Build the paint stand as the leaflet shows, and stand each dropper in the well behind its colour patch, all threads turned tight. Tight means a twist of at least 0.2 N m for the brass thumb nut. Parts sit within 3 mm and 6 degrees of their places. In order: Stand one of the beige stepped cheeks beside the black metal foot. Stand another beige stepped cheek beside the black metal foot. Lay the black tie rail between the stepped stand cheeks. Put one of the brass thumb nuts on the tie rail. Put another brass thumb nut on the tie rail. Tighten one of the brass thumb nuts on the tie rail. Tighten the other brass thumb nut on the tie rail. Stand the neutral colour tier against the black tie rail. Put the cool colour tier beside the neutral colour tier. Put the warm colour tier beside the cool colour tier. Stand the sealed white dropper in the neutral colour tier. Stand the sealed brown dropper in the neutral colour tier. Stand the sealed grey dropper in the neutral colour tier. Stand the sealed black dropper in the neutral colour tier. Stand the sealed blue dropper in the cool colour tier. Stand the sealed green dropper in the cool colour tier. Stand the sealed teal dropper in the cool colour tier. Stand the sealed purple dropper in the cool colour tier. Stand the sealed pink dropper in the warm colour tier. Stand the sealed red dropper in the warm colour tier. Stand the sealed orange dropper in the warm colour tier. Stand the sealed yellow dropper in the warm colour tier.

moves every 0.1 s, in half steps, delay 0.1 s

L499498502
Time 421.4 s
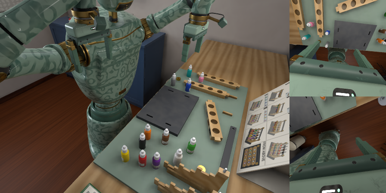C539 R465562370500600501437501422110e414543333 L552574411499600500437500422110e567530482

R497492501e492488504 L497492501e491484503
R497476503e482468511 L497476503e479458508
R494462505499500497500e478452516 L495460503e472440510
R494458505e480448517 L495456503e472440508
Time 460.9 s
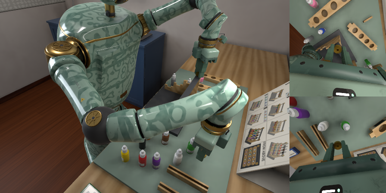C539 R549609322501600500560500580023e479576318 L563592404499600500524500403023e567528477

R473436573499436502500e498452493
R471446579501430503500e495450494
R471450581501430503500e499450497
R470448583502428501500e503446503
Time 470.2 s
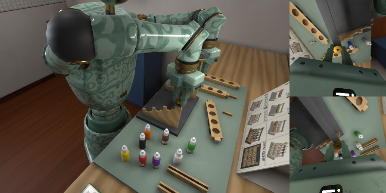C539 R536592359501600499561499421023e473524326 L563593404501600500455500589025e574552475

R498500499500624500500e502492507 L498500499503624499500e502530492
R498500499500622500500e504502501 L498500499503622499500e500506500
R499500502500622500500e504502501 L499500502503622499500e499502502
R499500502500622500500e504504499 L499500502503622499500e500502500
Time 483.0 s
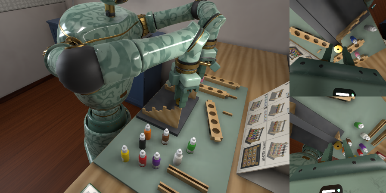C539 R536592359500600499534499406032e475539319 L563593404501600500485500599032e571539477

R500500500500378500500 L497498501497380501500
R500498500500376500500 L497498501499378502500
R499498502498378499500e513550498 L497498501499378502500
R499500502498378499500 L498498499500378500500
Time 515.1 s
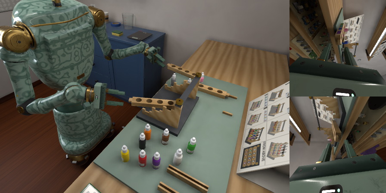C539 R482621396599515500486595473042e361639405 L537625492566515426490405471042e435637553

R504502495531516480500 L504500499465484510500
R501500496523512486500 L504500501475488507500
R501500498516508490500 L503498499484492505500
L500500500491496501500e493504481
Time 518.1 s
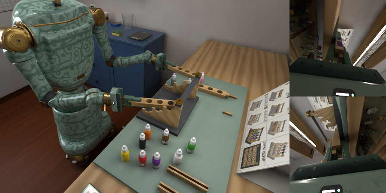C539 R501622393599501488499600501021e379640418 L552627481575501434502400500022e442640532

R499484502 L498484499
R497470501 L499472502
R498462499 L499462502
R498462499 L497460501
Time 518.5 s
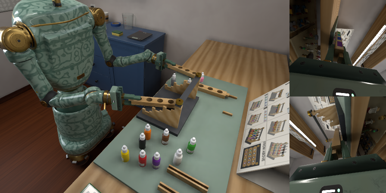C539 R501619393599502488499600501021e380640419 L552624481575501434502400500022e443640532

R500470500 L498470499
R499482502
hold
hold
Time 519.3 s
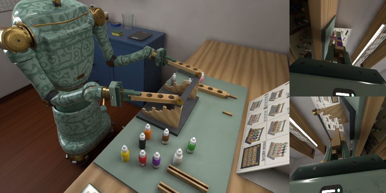C539 R500614393599502488498600501021e382639421 L551618481575502434502400500022e444640531

R494492505499500497500 L494492505 B459500500
R495494503 B449500499
B441500499
B438501500
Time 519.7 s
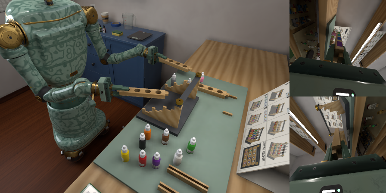C539 R485614403599501488499600501021e368639429 L536618490575501433502400500022e430640540

B438501500
B444500499
B451500499
B463500500
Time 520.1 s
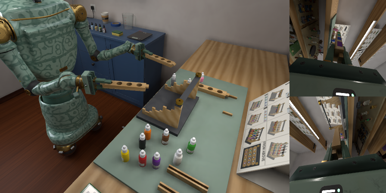C539 R463614416599501488499600501021e347639442 L514618503575501433502400500022e409640553

B478500500
hold
hold
hold
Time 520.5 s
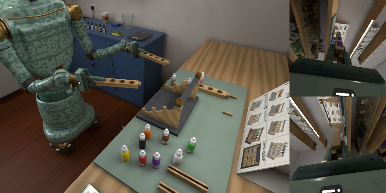C539 R456614420599501488499600501021e338639447 L507618507575501433502400500022e400640558

hold
hold
hold
R489518509498496508500 L485516495508508500500
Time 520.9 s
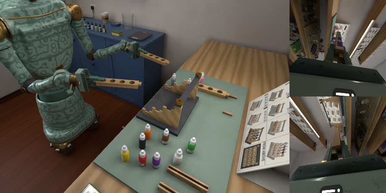C539 R457614420599501488499600501021e338639447 L508618507575501433502400500022e400640558

R476538518493490515500 L469536491517518499500
R464556527492484520500 L454554486525528499500
R459568531490482526500 L443568482531534501500
R454578534491480531500 L439576481535536501500e499490556
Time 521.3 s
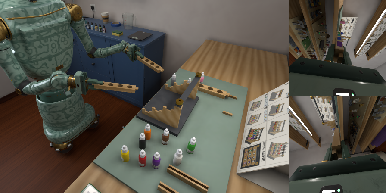C539 R451623424599512495488599496021e332640444 L501626505564511424501401486022e400639566

R449582535490478532500 L436580482537538501500e502488549
R449584535488478532500 L436578484537538501500
R449582535488478532500 L435578486537536501500
R447584536487478534500 L435580486537538501500
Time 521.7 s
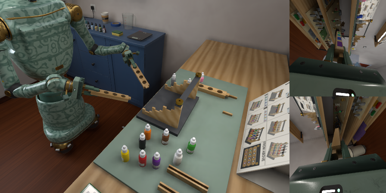C539 R441640431593535508467593485021e322640437 L488643501543533416494408461022e400637577

R448582534487478534500 L437578487535538501500
R448582534488480532500 L438576489535536501500e519490514
R446582533490480532500 L438576491537536501500e519492508
R444582533490478532500 L438576491537536501500e522492503
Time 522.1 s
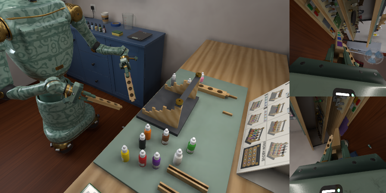C539 R430658438580557517449581471021e315639432 L474659499520555419482421442022e403634582

R444580531488478532500 L440576492535536501500e524492497
R446580531488480532500 L441576494535536501500e524496489
R446580531489480534500 L440574496535536501500e522498482
R444580533489478534500 L440574496537536501500e522502476
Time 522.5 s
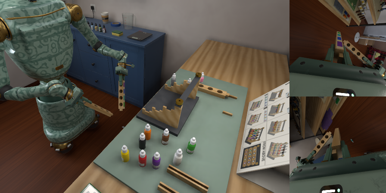C539 R418675445561576523437564456021e312638430 L462676497500575434464438430022e408633582

R444576531488478532500 L441572494535536501500e521504467
R445574529489480530500 L441572494535536501500
R452566527491482529500 L442568497535536502500
R457556522492484525500 L451560497531530501500
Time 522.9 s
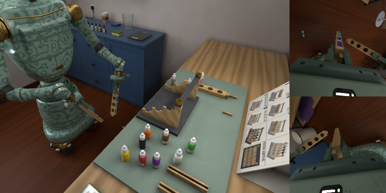C539 R407691451539589524432545442021e313638430 L449691496484589458445456428022e411633575

R466546517494488519500 L461550498525526499500
R473534513494492513500 L471534499517518499500
R480524511496494511500 L480522498512512502500
R490512505498496506500 L492508500
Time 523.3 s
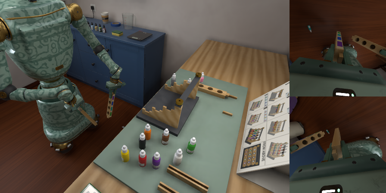C539 R400700454524594522432533434021e315639432 L441701495478595476433468433022e413634568

R497502501 L498502499502502501500
R500498500500500500500
L498498499
hold
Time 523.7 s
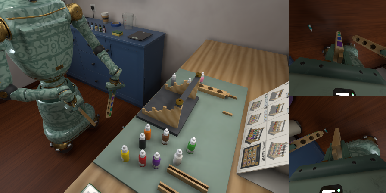C539 R400701455522595522432531433021e316639432 L441702495478595478432469433022e414634566

B500501501
B503506509
B508515524
B514526541
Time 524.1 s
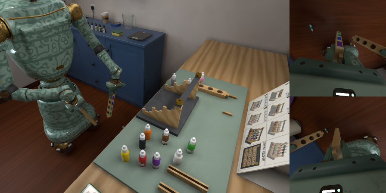C539 R402701457522595523434532432021e318639433 L442701498478595478434469432022e414635567

B518535554
B521540563
B522543567
R498498499 B522542565
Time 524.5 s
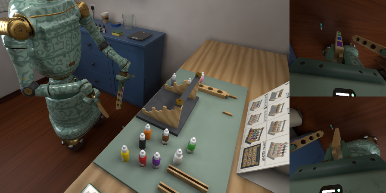C539 R425701479518595526445531422021e343639440 L458702526482595475446469422022e418635587

B520537557
B516529545
B511519531
hold
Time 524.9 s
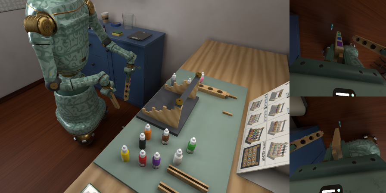C539 R444701503514595528458531415021e370639453 L469702554486595472458469415022e420634611

hold
hold
hold
hold
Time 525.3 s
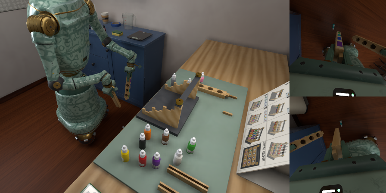C539 R445701504514595528459531414021e374639455 L469702556486595472459469414022e420634614

R498502499 L498502499
R498512499e499512504 L498512499e505510506
R498524499e496528505 L497524501e509522511
R498536499e497542503 L499536502499500502500e512534514
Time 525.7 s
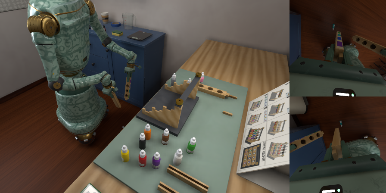C539 R444703504513595528459531414021e374640455 L469704556486595472459469414022e421635614

R497544501500500500500e499546504 L498544499e513540512
R497554501e500548506 L498554499e512542510
R500552500e500546506 L500552500500500500500e512542510
R498546499500500500500e501546503 L499546502e510542509
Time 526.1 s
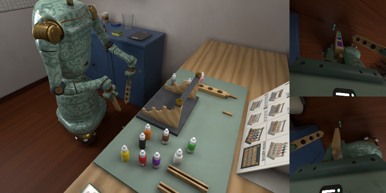C539 R444712504513595528459531414021e373649456 L469713556485595472459469414022e423643616

R497540501e499544502 L498540499e509542511
R497540501e499544502 L498542499e510542509
R500542500502500501500e501544503 L500544500e510542509
R500540500e501544503 L500540500e510542509
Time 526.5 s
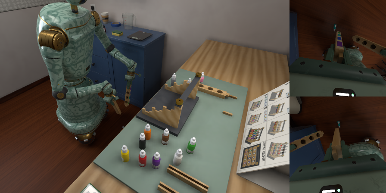C539 R444723504513595528459531414021e373658456 L469724556485595472459469414022e425652618

R500540500500500500500e499544504 L498540499e510542509
R500540500e499542504 L500540500e510540509
R500540500e499542504 L499538502e510540509
R500538500e499542502 L500538500e510540509
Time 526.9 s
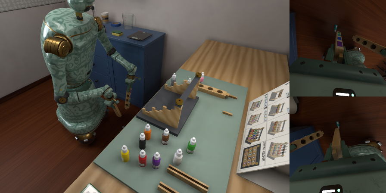C539 R444732504512595528458531414021e372667457 L469733556485595472459469414022e427661620

R500540500e499542504 L498542499e512540510
R500540500e497542503 L498540499e512540510
R500540500e496542505 L500538500e512540510
R500540500e496542507 L502540501e513540510
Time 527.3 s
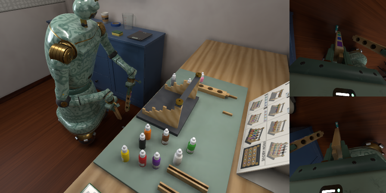C539 R444740504512595528459531414021e372676458 L469741556485595472459469414022e429669623

R500540500e495542509 L502540501e515538511
R502532501501500498500e493540510 L502532501e515536513
R503520499e492534512 L501520498e514530515
R503508499e494518513 L503506499499500497500e511514512
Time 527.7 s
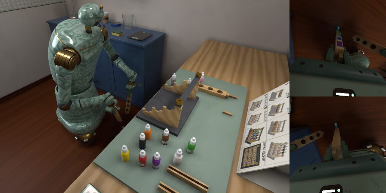C539 R444748504513595529459531414021e371685460 L469748556485595472459469414022e432677625

Le506500506
R497500501 L500500500500500500500
hold
hold
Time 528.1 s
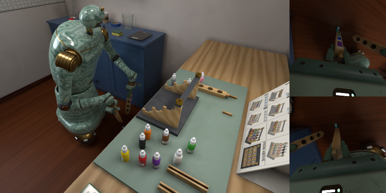C539 R444748504513595529459531415021e370687461 L469749556486595472459469414022e433679626

L497500501
R500500500
hold
Le479516485
Le461526471
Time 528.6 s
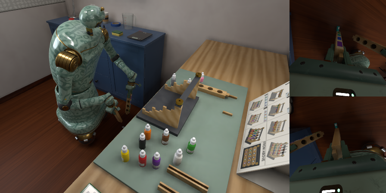C539 R444748504513595529459531414021e371687461 L469749556486595472459469414022e433679626

L498500499e453528462
Le459522462
hold
hold
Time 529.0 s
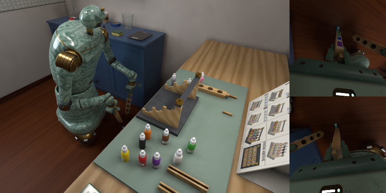C539 R444748504513595529459531415021e371687461 L469749556485595472459468414022e424684619

hold
R499504502 L500504500
R504530508 L499528497
R508558513498498499500 L497554495500498500500
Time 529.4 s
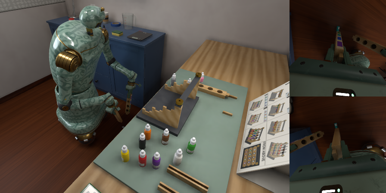C539 R445749504513595529459531415021e371687461 L469749556485595472459469414022e424684618

R510572514 L497570495
R510574516 L497572497501498498500
R510574516500498500500 L497570497
R510574516498498499500 L499570496501498498500
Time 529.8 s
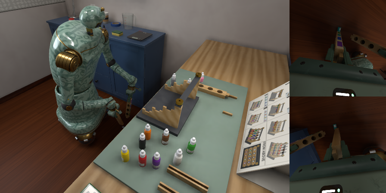C539 R446763507513595528459531414021e376689464 L468763555486595472460469414022e423686613

R510574514498498499500 L499570496501498498500
R510572516 L497568495
R507562513 L497560495
R505552510 L496552492
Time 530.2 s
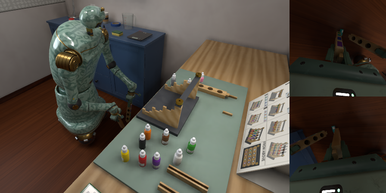C539 R449779510512595527461530413021e385690468 L468778554487595472461469413022e426688606

R504542508 L496542492
R503532505 L497532495
R501522504 L499520497
R499514502 L499512497
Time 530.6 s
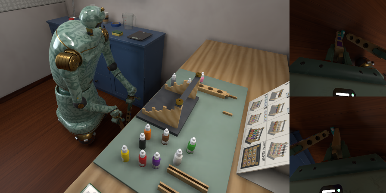C539 R450788512512595527461530413021e392690471 L467788553487595473461470413022e429689600

hold
L500500500
hold
hold
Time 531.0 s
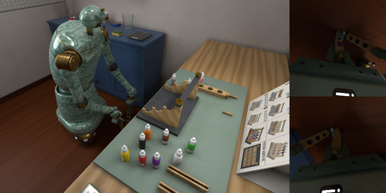C539 R449790512512595527461530413021e394690472 L467789552487595473461470413022e430689598

R503504503 L501506498
R505510504501498498500 L502512494
R505510506 L500512492
R503508505 L498510493
R504504508 L498506493
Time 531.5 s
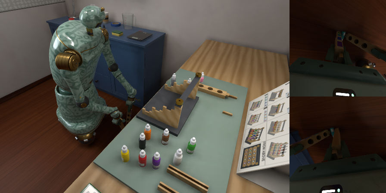C539 R450792513513595528461530413021e396690473 L467792551487595473461470413022e432689596

R504502508 L496502492
R503500509 L497498491
R503500509 L496498492
R502498507 L496498492
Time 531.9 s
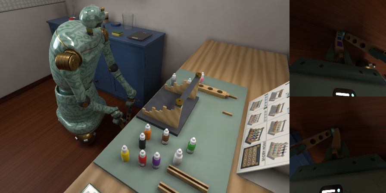C539 R451793515513595527462530413021e398690475 L466793550487595473461470413022e432689594

R503498505 L495498494
R503498505 L497498495
R503498505 L499498496498500499500
hold
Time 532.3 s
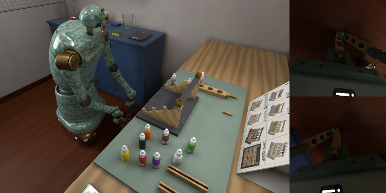C539 R451793516512596527461530413021e399690476 L466793549487596474460471413022e432689594

hold
hold
L498498499
hold
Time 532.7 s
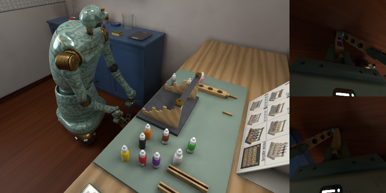C539 R452793516513595527461530413021e399690476 L466793548488596473460470413022e431689593

hold
hold
R501498503
hold
hold
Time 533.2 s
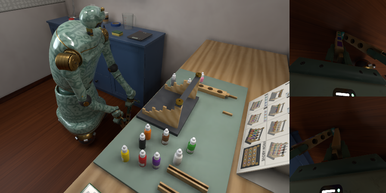C539 R452793516512596527461530413021e399690476 L466793548488596473460471413022e431689594

hold
R501494503 L499496497
R501492503 L499492497
R501486503 L499486497
R498482499e487502488 L498480499
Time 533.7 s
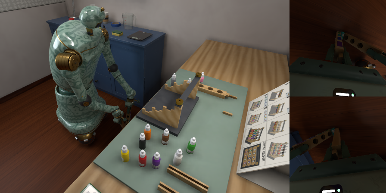C539 R452792517513595527462530413021e399690476 L466792548488596473460470413022e431689594

R500474500e481502486 L498472499
R499468502e477502487 L498468499
R499464502e474502490 L498464499
R499462502e476502490 L499462497
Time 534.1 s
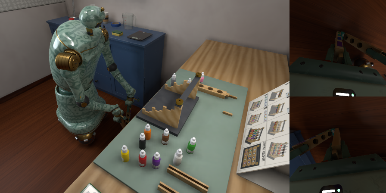C539 R452787517513595527461530413021e395690474 L466787548488596473460470413022e428689598

R500464500 L500464500
R500468500 L498468499
R500476500 L499476497
R499484502 L499484497
